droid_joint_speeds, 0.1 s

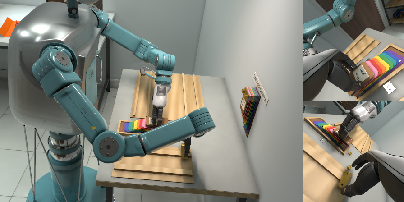R joints 56 34 -29 80 82 -96 -64, 525 -227 49, 0 0 -100, -1 100 0, 65, tips 15 7 125, 21 87 126, 4 86 125. L joints 67 8 -66 97 67 -73 -13, 413 -103 64, 1 -1 -100, -2 100 -1, 41, tips 15 -20 125, 21 -75 125, 4 -77 125. Torso joints 272. Base. Camera 390 -1080 808, 0 83 -56, 100 5 7

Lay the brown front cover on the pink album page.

[0.00, 0.00, 0.00, 0.00, 0.00, 0.00, 0.00, 0.32, 0.000, 0.000, 0.000, 0.000, 0.000, 0.000, 0.000, 0.000, 0.000, -0.04, 0.01, -0.02, -0.02, -0.03, 0.04, -0.03, 0.72, 0.000, 0.000, 0.000, 0.000, 0.000, 0.000, 0.000, 0.000, 0.000, 0.000, 0.000, 0.000, 0.00]
